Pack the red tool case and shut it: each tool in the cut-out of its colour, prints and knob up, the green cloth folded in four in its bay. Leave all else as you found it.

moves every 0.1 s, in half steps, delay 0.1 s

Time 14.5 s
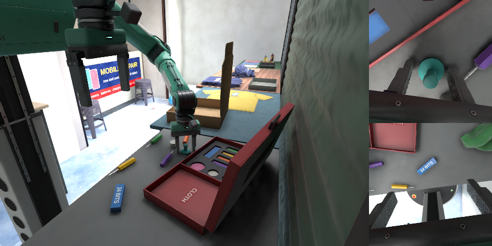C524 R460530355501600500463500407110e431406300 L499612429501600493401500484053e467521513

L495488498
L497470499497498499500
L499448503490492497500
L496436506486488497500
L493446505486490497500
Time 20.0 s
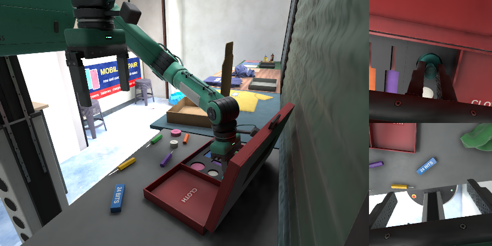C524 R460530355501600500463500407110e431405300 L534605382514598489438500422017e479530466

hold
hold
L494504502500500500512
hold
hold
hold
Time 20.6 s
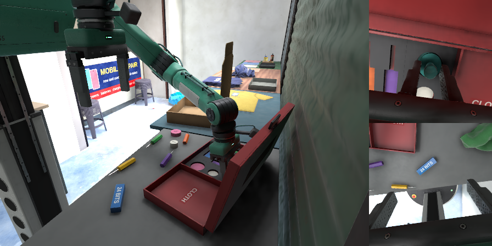C524 R460530355501600500463500407110e431406300 L534606383514598489438500422029e478531467

L498486501
L498470501
L495446504
L488420509501498502500
L473424529501498504537e510480545
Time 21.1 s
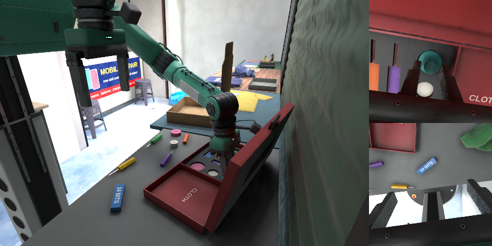C524 R460530355501600500463500407110e431406300 L533600383514598489438500422029e479529469

L447458558503496503500e494490570
L428488580504496505500
L420500588505496507500
L420502588505494507500
L421504585505494507500
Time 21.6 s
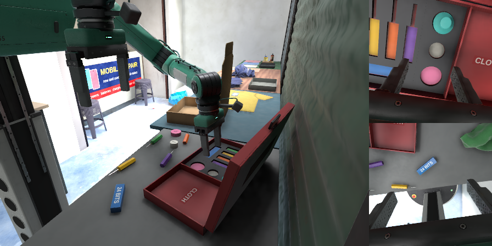C524 R460530355501600500463500407110e431406300 L519590399511599492440500420066e477527489

L421502585505494507500
L421502585505494507500
L423502584505496507500e465474577
L423502584505496507500
L424502582505494507500
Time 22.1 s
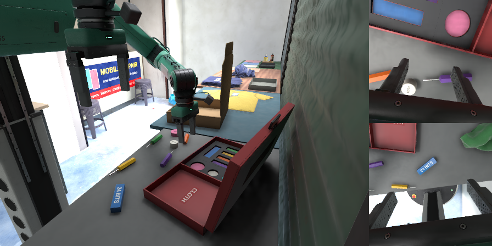C524 R460530355501600500463500407110e431406300 L499591423505600496445500417066e466523512

L430500575505494507500
L445500559
L461500538501498504500
L477500519
L491498505
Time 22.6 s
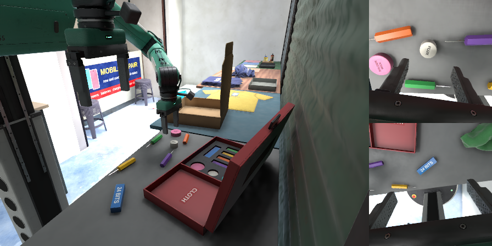C524 R460530355501600500463500407110e431406300 L483591441501600499448500415066e457515528

hold
hold
hold
L502510499
L507524497
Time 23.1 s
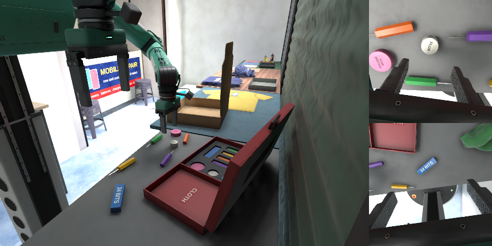C524 R460530355501600500463500407110e431406300 L483591442500600499448500414066e457515529

L513542495503500501500
L517556494
L512558493
L505550496
L501536497
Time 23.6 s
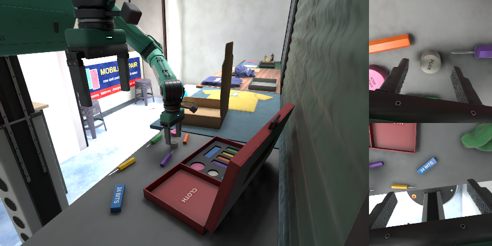C524 R460530355501600500463500407110e431406300 L487605441499600500448500414066e457520524

L497522499499500498475
L498510501
hold
hold
L499496498500498500486
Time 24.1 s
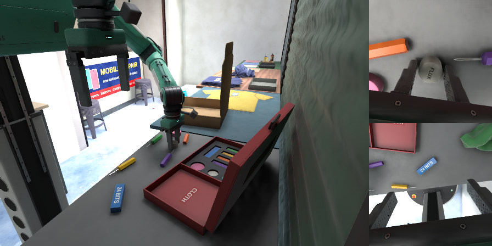C524 R460530355501600500463500407110e431406300 L487610441500600500448500414041e456523523

hold
L497498499500500500500
hold
L497498499500500500494
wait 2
L498482501
L499464498
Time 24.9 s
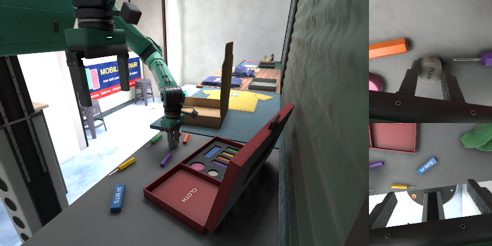C524 R460530355501600500463500407110e431406300 L487609441500600500449500414033e456523523

L502438493e518476508
L508418482500502500500
L526424460
L543444439500504500500
L555468424500506500500
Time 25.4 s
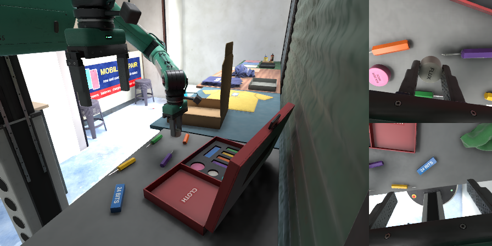C524 R460530355501600500463500407110e431406300 L491592435500600500448500415033e461519523

L559486418502506499500
L560496416502506499500
L560498416500506500500
L560498416500506500500
L559498418499506498500
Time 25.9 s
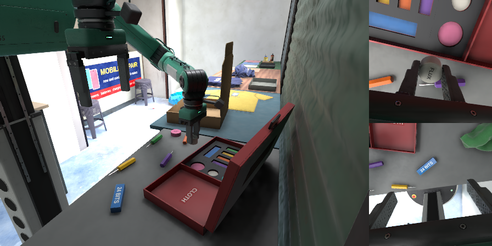C524 R460530355501600500463500407110e431406300 L508590412499600501443500418033e472526501

L559504418499506498500
L556512421499506498500
L541534440499504498500
L525552465499502498500
L510550486
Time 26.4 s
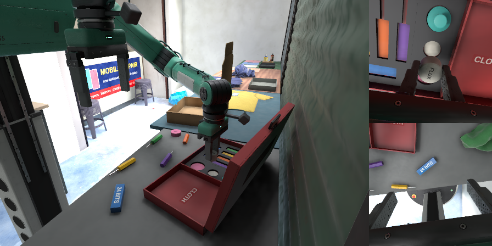C524 R460530355501600500463500407110e431405301 L522596393500600501439500421033e480528476

L501532497e501504485
L499514503
L499502503
hold
hold
L496510501
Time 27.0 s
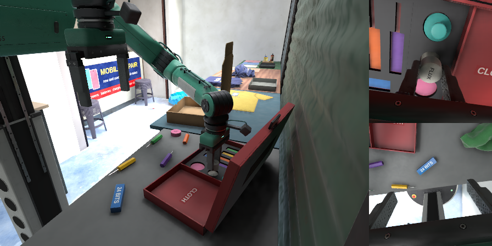C524 R460530355501600500463500407110e431406300 L523602392500600500439500421033e479529472

L496520501
L496522501
L496518500
L496516500
L497512499
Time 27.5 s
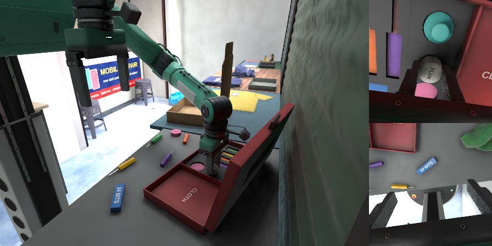C524 R460530355501600500463500407110e431406300 L522607392500600500439500421033e478531471

hold
L498500501
hold
hold
L498500501500500500510
hold
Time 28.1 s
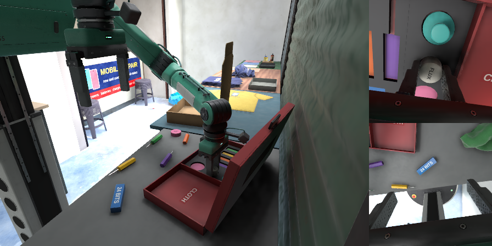C524 R460530355501600500463500407110e431406300 L522608392500600500439500421033e478531471

hold
hold
L498490501
L498476501
L500452500
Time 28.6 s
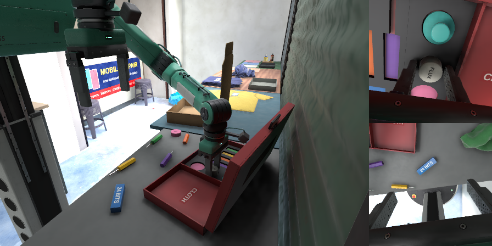C524 R460530355501600500463500407110e431406300 L522607392500600500439500421043e478531471

L497426499
L489420517500500500540
L475438548501502502500
L463464573
L456486587500502500500e479486591
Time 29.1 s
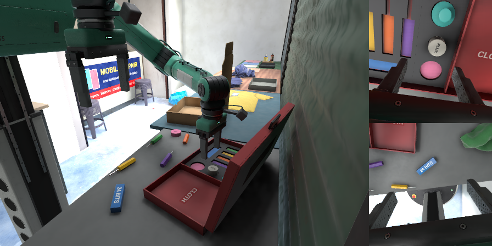C524 R460530355501600500463500407110e431406300 L519591399500600500438500422081e480527480

L453496592
L454500594500502500500
L453502592
L453502592501502502500
L453500590
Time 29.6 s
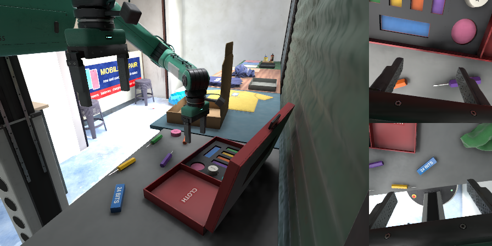C524 R460530355501600500463500407110e431406300 L508590424500600500437500422083e472523506

L453500590500502500500
L453500592500502500500
L453498592500504500500
L453498590
L453500590
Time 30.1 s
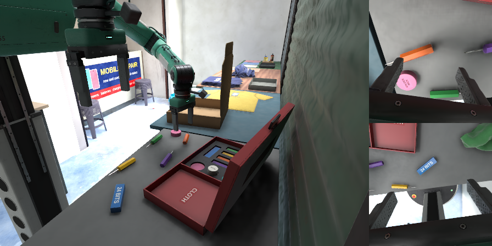C524 R460530355501600500463500407110e431406300 L496591449500600500435500424083e461511529

L456500587501502502500
L460500577
L469498559
L479498540
L489498521502502499500
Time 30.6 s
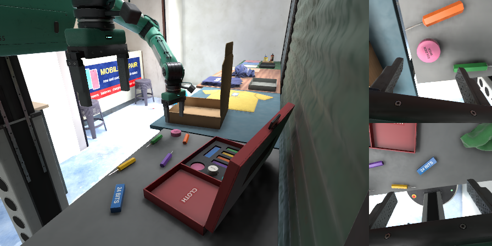C524 R460530355501600500463500407110e431406300 L486591470500600500434499425083e452494544

hold
L496498500500500500500
hold
L497498499
L499504498
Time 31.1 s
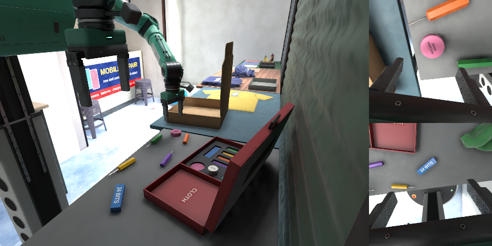C524 R460530355501600500463500407110e431406300 L486591472500600500434500425083e451491546

L502516495
L504534492
L507554489
L507560489
L504556492e507538478
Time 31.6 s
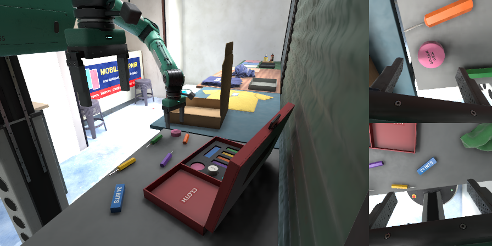C524 R460530355501600500463500407110e431406300 L487600470500600500434500425083e451498543

L500542496
L499530498
L497516499500500500474
hold
hold
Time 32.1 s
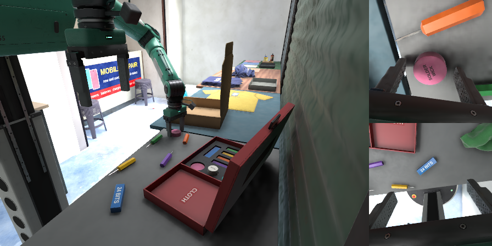C524 R460530355501600500463500407110e431406300 L488610469499600500434499425064e452505539

L497498499501498497500
L497498499502498499485
L497498499
L500498500500500500500
hold
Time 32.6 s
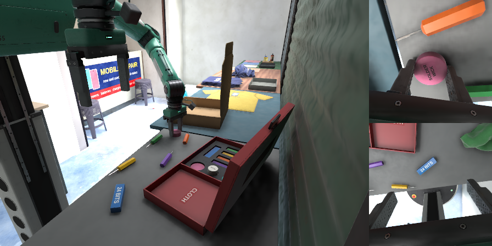C524 R460530355501600500463500407110e431406300 L488610469500600500434500424047e452505539

L497498499500500500493
L497498499500500500504
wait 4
L497484499
L497464499
L500436494
L504418482500504500500
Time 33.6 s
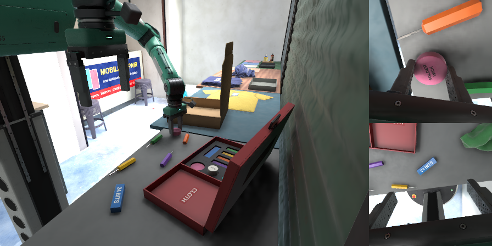C524 R460530355501600500463500407110e431406300 L488606469500600500434500424047e452503540

L514422456500512500500
L521442430500520500500
L530466410500524500500
L534488402500526500500
L533498400500526500500
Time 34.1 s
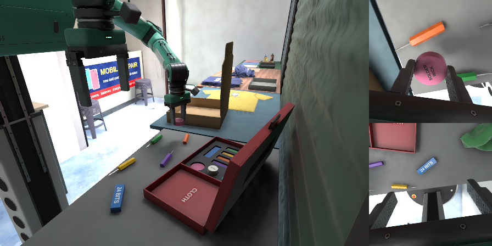C524 R460530355501600500463500407110e431406300 L492590455500600500425500434047e458504536

L531498401500526500500
L531496401500528500500
L531496401499528498500
L531498401499526498500e548530412
L531500401500526500500
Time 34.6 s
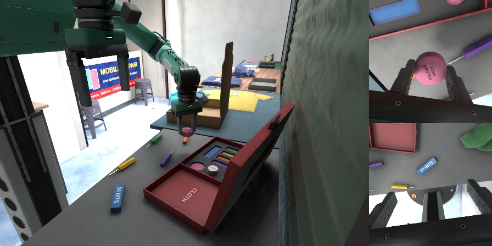C524 R460530355501600500463500407110e431406300 L501590428500600500411500455047e469519514

L531504401500526500500
L530512408499526498500
L522534432499520498500
L512552459500512500500
L504548482
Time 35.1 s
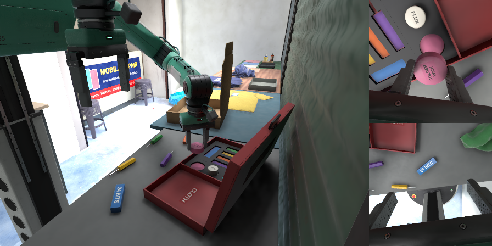C524 R460530355501600500463500407110e431406300 L509594404500600500403500477047e478524491

L498532494
L496514501499500498500
hold
hold
hold
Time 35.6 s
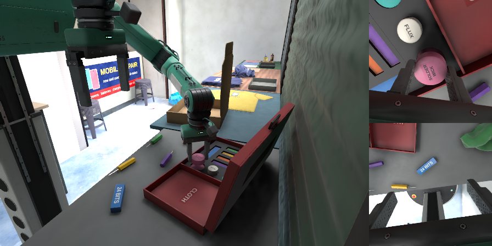C524 R460530355501600500463500407110e431406300 L510602402500600500402500479047e477527487

L498510501
L498522501
L496524500
L497520499
L498516501
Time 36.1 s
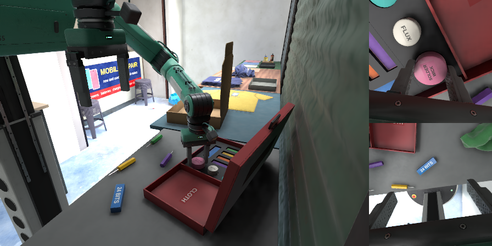C524 R460530355501600500463500407110e431406300 L510606402500600500402500479047e476529486

L498512501
L498510501
hold
hold
L498504501500500500511
